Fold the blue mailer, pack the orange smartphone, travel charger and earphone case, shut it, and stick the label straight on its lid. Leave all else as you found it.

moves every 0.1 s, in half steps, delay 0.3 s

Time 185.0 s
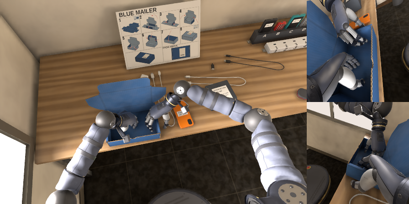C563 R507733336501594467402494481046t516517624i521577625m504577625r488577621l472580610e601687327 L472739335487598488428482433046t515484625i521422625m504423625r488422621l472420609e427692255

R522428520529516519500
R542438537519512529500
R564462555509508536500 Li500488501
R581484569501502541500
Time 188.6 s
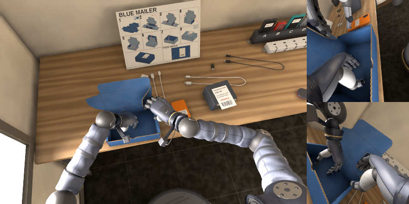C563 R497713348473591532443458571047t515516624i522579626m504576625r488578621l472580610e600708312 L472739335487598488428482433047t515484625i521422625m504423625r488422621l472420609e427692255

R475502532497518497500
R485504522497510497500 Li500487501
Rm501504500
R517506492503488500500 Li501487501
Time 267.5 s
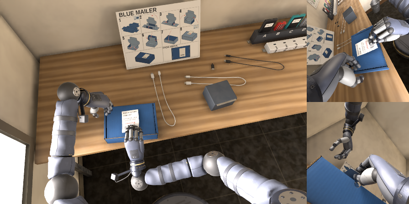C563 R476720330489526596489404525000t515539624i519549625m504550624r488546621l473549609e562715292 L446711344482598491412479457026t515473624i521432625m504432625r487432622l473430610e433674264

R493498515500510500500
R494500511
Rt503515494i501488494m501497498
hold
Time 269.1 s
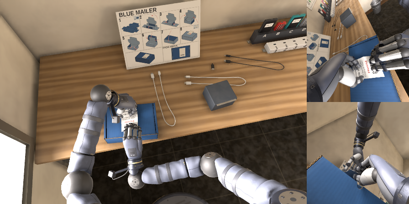C563 R475720332494526596490404525000t515538624i521549625m504549624r488546621l473549609e559714291 L471721346482598491412479457025t515473624i521433625m504433625r487432622l473430610e442682268

L496524499i500496502m500498502
Lm500497502
Li501492503
Li501491503m499494503
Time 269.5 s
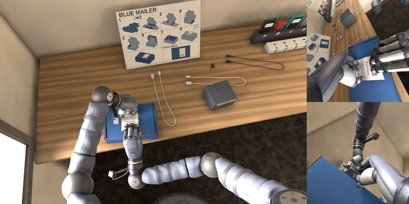C563 R476720332494526596490404525000t517538624i524549625m504549624r488545621l473549609e559714291 L473722347483598492412481457022t515473624i521438624m504436624r487432622l473430610e442682268

Li501490503
Rt500501500i500503501m500504501r500504500l499503500 Li501489503m499493503
Rt500501500m500504500 Li501488503
Rt500501500i500503501 Li501487502m500492503
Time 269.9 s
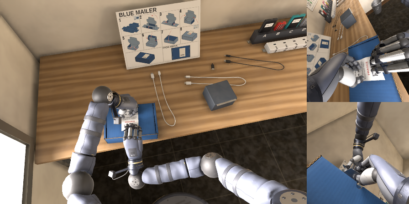C563 R476720332494526596490404525000t517538624i524549625m504549624r488545621l473549609e559714291 L473722347483598492412481457021t515473625i521438624m504436624r487432622l473430610e442682268

Rt500501500i500503501m500504500r500504500l500503500 Li501486502
Ri500503501m500504500l500503500 Li501485502m500492503
Ri501503501m500504500r501504500l499504500 Lm499492503
Ri501503501m500505501r501504500l499504501 Li501485502m499492503
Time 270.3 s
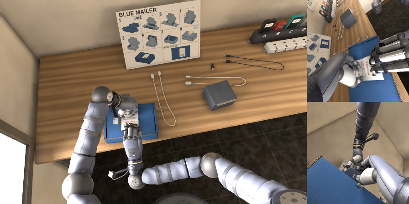C563 R475720332494526596490404525001t516537625i524553627m504553624r488550621l472552609e559714291 L472722347483598492412481457023t515473625i521437625m504434625r487432622l473430610e442682268

Ri501503500m500505501l499505501 Li501485502
Ri501503500m500505501r500503500l499505501 Li501484502m499492503
Rm500505501r500503500l500504500
Ri501503501m500505501r500503500l500504500 Li501484503
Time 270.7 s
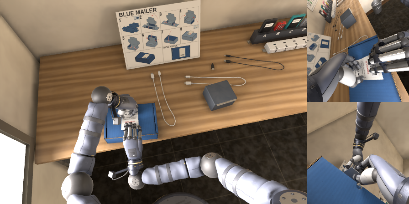C563 R475720332494526596490404525005t516537625i524556627m504560625r489555621l471558610e559714291 L472722347483598492412481457024t515473624i521435625m504433625r487432622l473430610e442682268

Rm499506501r500503500l500505500
Ri501503501m499506501r500503500l500505500 Li501484503m500492504
Ri501503501r500504500l500505500 Li501483502m500492503
Ri501503500r500504500l500505500
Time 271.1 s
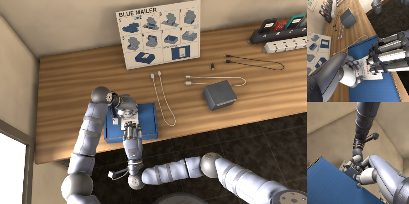C563 R475720331494526596490404525009t516538625i525556627m504566626r489558621l471564610e559714291 L472721347483598492412481457025t515473624i521434625m504433625r487432622l473430610e442682268

R499504504i501503500m500501500r499504500l500505500
R498504507r499505500l501505500
Ri500504501r499505500l501505499 Li500483502
Rr500505501l501505499 Li500482502
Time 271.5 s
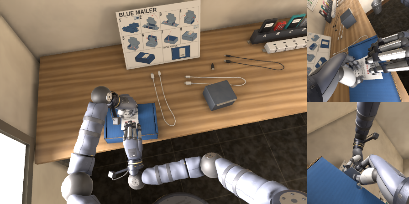C563 R475720332494526596490404525010t516538625i525557627m503570626r489563621l471570610e559714291 L472721347483598492412481457025t515473624i521434625m504433625r487432622l473430610e442682268

Ri501503501r500506501
Ri501503501r500506500 Lm500492503
R499502501i501503501r500505500
R499502499i501503501
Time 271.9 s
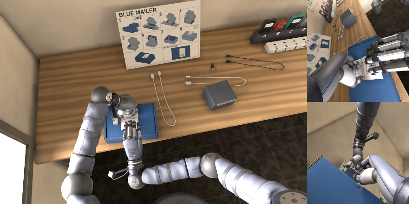C563 R475720332494526596490404525012t516539625i525560628m503571626r488570622l472576609e559714291 L472721346483598492412481457025t515473624i521434625m504432625r487432622l473430610e442682268

R499502496i501503501 Li501481502
R500502492i501503500
R502500490i501503500
R500498489t500503499i501503500 Li500481502
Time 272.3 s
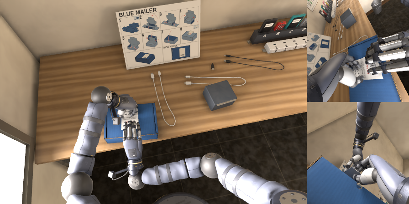C563 R475720331494526596490404525016t516537625i527564629m503571626r488574622l472577609e559714290 L472721347483598492412481457025t515473624i521434625m504432625r487432622l473430610e442682268

R499498487i500503500
R499498484i500503500 Li500480502
R499502504i500503500 L500502503500500500500
Ri501503500
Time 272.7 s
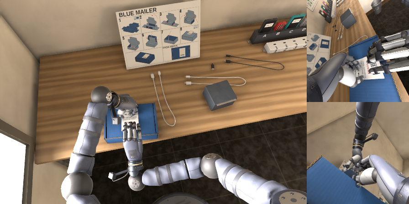C563 R476720330494526596490404525020t517534626i528567629m503571626r488574622l472577609e560715290 L472721347483598492412481457025t515473624i521434625m504433625r487432622l473430610e442682268

Ri501501500 Lm499496502
Li500493500m500501500
Ri500499500 Li500496500m500502500
Li500499500m500502499
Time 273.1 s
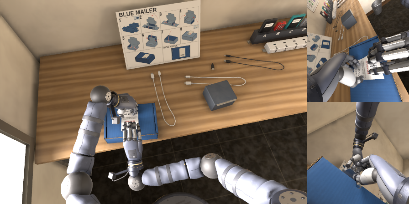C563 R475720330494526596490404525018t516538625i528571629m503571626r488574622l472577609e560715290 L472720347484598493412482457034t515473624i521422627m504427628r487432622l473430610e441682268

L497512500i500501500m500503499
R499500501 L497516500i500503500m500504498
Ri500501500 L497518500i500504500
L496518499i500505500
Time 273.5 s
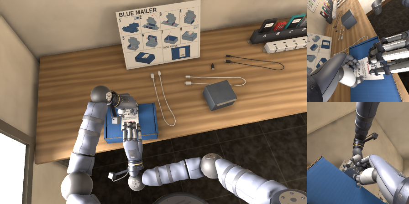C563 R476720330494526596490404525017t516538625i528570629m503571626r488574622l472577609e560715290 L472721347484598493411482457033t515474625i521423627m504429627r487432622l473430610e441682268

Li500505500
R499502501 Li500506499
Ri500499500 Li500507499
R499500501494502500500 Li500508499
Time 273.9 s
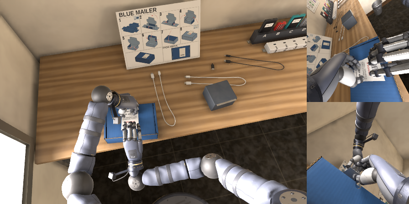C563 R476720330494526596490404525017t516538625i528571629m503571626r488574622l472577609e560715290 L473721347484599493411483457029t515474625i521426627m504432625r487432622l473430610e442682268

R499498501482500498500
R500496503472500497500 Li500503500
R499496504469500497500i500501500e507498507
R499496504469500497500e500488517 Li500501500
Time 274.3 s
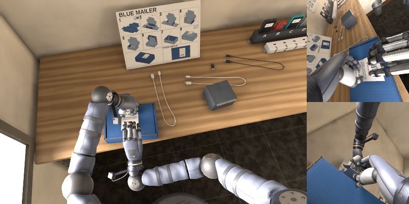C563 R476720330494532595490406531017t516538625i528570629m503571626r488574622l472577609e560715290 L473721347484598493411483457025t515474625i521434625m504432625r487432622l473430610e442682268

R499494504468500495500e498482524
R499496504468500495500e497480525 Li500500499
R497498503469500497500i500499500e495482521 Li500499500
R499496504469500497500
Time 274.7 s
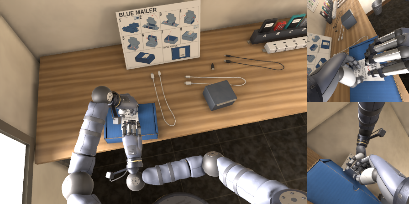C563 R476719331495554584487416553017t516538625i528571629m503571626r488575622l472577609e561713293 L473721347484598493411482457025t515473625i521435625m504433625r487432622l473430610e442682268

R499496504469500497500e495484515 Li500498501
R499496501469500497500e493476524
R499498501473500495500i500501500e494474525 Li500497501
R499500499480500497500e494480520 Lm500499501
